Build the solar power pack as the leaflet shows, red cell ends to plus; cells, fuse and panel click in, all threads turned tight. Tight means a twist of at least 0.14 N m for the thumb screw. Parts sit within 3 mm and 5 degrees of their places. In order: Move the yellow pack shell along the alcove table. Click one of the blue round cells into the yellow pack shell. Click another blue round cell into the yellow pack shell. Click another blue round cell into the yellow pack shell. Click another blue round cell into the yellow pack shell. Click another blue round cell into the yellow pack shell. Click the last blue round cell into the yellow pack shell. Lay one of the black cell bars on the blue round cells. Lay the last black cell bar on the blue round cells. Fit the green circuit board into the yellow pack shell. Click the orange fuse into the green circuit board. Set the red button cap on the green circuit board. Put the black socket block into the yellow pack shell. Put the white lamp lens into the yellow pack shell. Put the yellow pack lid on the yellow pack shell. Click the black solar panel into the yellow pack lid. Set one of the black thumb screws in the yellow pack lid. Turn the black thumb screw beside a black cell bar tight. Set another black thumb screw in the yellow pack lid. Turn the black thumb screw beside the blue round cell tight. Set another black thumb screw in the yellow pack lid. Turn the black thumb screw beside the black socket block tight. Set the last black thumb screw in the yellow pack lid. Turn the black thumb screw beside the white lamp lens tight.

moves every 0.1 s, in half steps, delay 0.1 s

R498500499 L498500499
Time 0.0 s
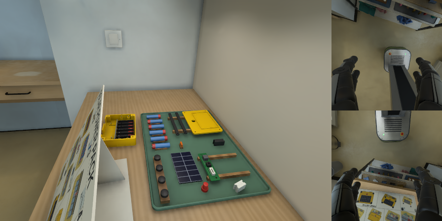C528 R383552280500600500457500590126t518426647i518574647m482574647r482426647e332517230 L345552339500600500543500410126t518574647i518426647m482426647r482574647e278515311

L507502514500492500500
L520506535500478500500
L536510559500464500500
L546512578500452500500
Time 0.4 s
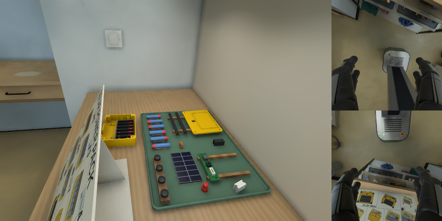C528 R383552280500600500457500590126t518426647i518574647m482574647r482426647e332517230 L347553342500600500549500413126t518574647i518426647m482426647r482574647e282516312

L553514589501446498500
L555516593501446498500
L543516594501442498500e564508551
L524514596504438498500e547498547
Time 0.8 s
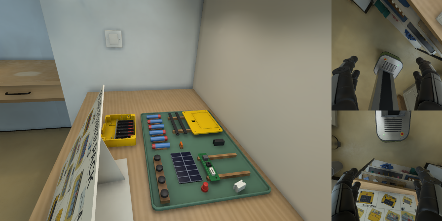C528 R383552280500600500457500590126t518426647i518574647m482574647r482426647e332517229 L359557363499600499580500441126t518574647i518426647m482426647r482574647e297519322

L505516599504432498500e532496546
L493518601504428498500e527500549
L477520598503426497500
L462522591503424497500
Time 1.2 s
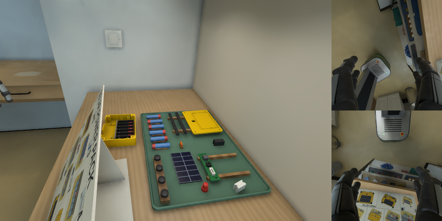C528 R383552280500600500457500590126t518426647i518574647m482574647r482426647e332517229 L360561384499600499599501487126t518574647i518426647m482426647r482574647e306518332

L443522577503422500500
R498498499 L425524567503420500500
L412524549503420500500
L404522526503422500500
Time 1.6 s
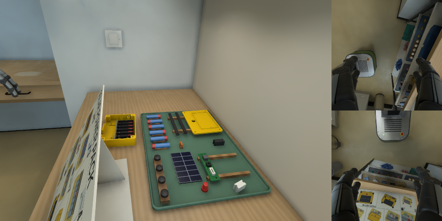C528 R383552281500600500457500590126t518426647i518574647m482574647r482426647e332517229 L347566401500600499590500543126t518574647i518426647m482426647r482574647e305522340

L400520504502426501500
L398520487502428501500
L410518479500438503500
L429516479499452502500
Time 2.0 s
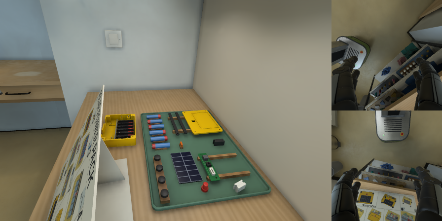C528 R383552280500600500457500590126t518426647i518574647m482574647r482426647e332517229 L326571401501600501555499584126t518574647i518426647m482426647r482574647e296528335

L449510486499466502500
L468506491499480502500
L484502494500490500500
hold
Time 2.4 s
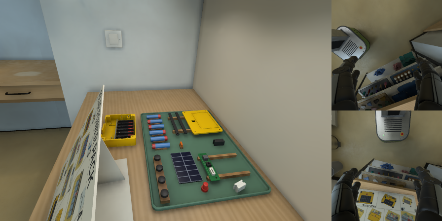C528 R383552280500600500457500590126t518426647i518574647m482574647r482426647e332517230 L317573399500600500535500594126t518574647i518426647m482426647r482574647e291531330

hold
hold
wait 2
L497496497
hold
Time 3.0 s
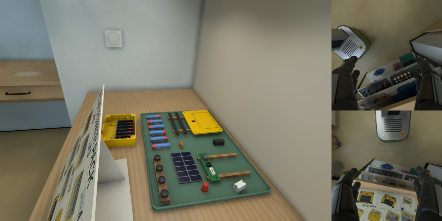C528 R383552280500600500457500590126t518426647i518574647m482574647r482426647e332517230 L317573399501600500535500594126t518574647i518426647m482426647r482574647e291531329

hold
hold
B500502497
B502507491
B504513481
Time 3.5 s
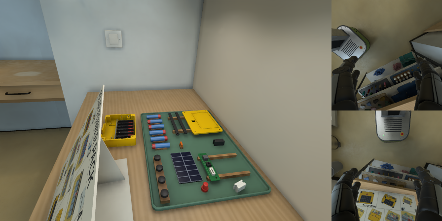C528 R383552280500600500457500591126t518426647i518574647m482574647r482426647e332517230 L317573399500600500535500594126t518574647i518426647m482426647r482574647e291531329

B506520471
B508527461
B510533452
B512538444
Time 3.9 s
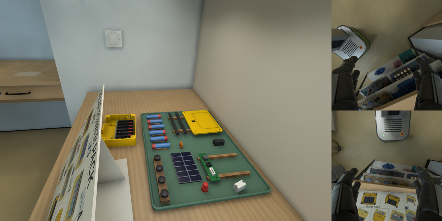C528 R383552280500600500466500594126t518426647i518574647m482574647r482426647e328517234 L329572405501600500544499590126t518574647i518426647m482426647r482574647e295531337

B514543438
B515547431
B517550426
B518553422
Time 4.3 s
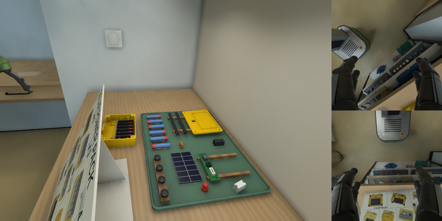C528 R383552282500600500485500599126t518426647i518574647m482574647r482426647e321517246 L353572414501600500560500580126t518574647i518426647m482426647r482574647e307531353

B519555420
B519556418
B519557417
B519557417
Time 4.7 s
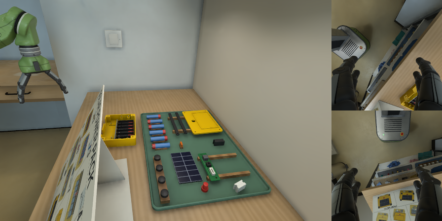C528 R384552284500600500509500600126t518426647i518574647m482574647r482426647e315517263 L386573419500600500577500564126t518574647i518426647m482426647r482574647e326531370

B519555419
B518552422
B517550426
B515547432
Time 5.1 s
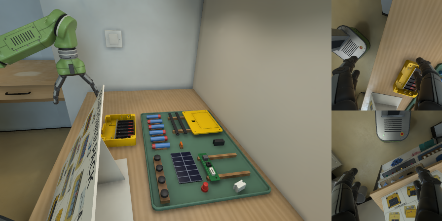C528 R385552285500600500529500596126t518426647i518574647m482574647r482426647e313517281 L415573417500600499589500546126t518574647i518426647m482426647r482574647e350531383

B514543438
B512537445
B510532453
B507526463
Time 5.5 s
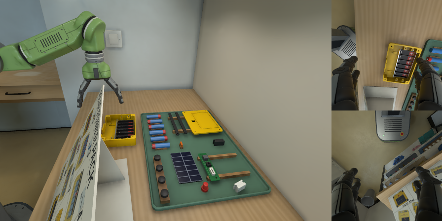C528 R386552285500600500547500588126t518426647i518574647m482574647r482426647e315517295 L441573410500600500596500529126t518574647i518426647m482426647r482574647e369531388

B505519472
B504512482
B502506491
hold
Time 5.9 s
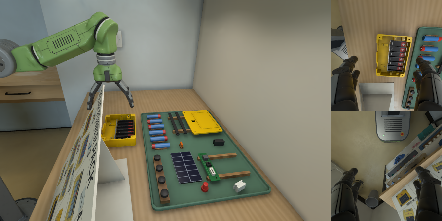C528 R387552285500600500554500584126t518426647i518574647m482574647r482426647e316517302 L452573404500600500598500520126t518574647i518426647m482426647r482574647e379531389

hold
hold
hold
hold
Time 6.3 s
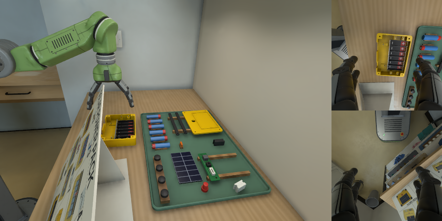C528 R386552285500600500555500584126t518426647i518574647m482574647r482426647e317517302 L452572404500600500598500520126t518574647i518426647m482426647r482574647e379531390

E506501
E527506
E558513
E588520
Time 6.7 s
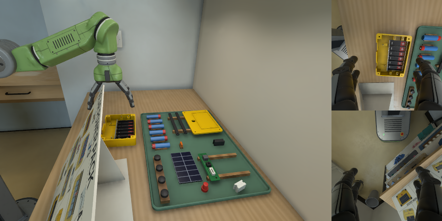C528 R387552285500600500555500584126t518426647i518574647m482574647r482426647e317517302 L452573404500600500598500520126t518574647i518426647m482426647r482574647e380531390

E603523
E596521
E568515
hold
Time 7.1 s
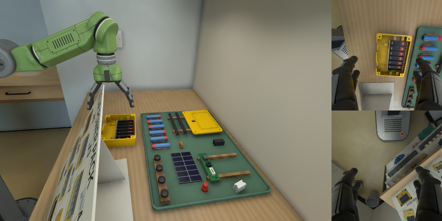C528 R387552285500600500555500584126t518426647i518574647m482574647r482426647e317517302 L452573404500600500598500520126t518574647i518426647m482426647r482574647e380531390

hold
hold
hold
hold
hold
